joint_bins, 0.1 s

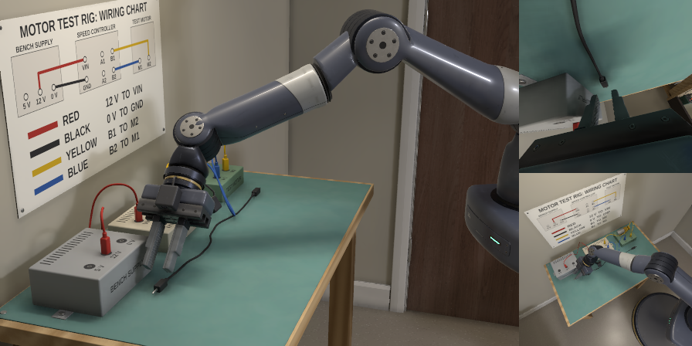R joints -3 72 39 49 54 95, 769 177 43, 31 63 -71, -90 44 0, 25. Torso joints 463. Base. Camera 730 1176 524, -11 -94 -32, -99 12 -1

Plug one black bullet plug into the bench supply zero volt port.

128 130 129 129 126 126 48 128 128 128 128
